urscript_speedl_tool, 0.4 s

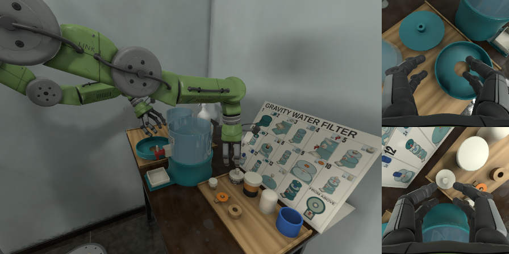R 159 374 528, 13 99 -4, -32 0 -95, 29, tips 18 -23 146, 18 23 147, -18 23 147, -18 -22 146. L -165 368 780, 58 79 -20, -32 0 -95, 78, tips 18 47 147, 18 -47 146, -18 -47 146, -18 46 147. Base. Camera 471, 0 42 91, 100 -1 0

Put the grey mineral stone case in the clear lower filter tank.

speedl(in_tool([-0.022, -0.006, -0.004, 0.00, 0.00, 0.00]), a=5) # right
rq_move(195) # right
set_thumb([0.000, 0.000, 0.000]) # right
set_index([0.000, 0.000, 0.000]) # right
set_middle([0.000, 0.000, 0.000]) # right
set_ring([0.000, 0.000, 0.000]) # right
speedl(in_tool([-0.020, -0.003, -0.015, 0.01, 0.00, -0.02]), a=5) # left
rq_move(97) # left
set_thumb([0.000, 0.000, 0.000]) # left
set_index([0.000, 0.000, 0.000]) # left
set_middle([0.000, 0.000, 0.000]) # left
set_ring([0.000, 0.000, 0.000]) # left
set_base([0.004, -0.013, -0.006])
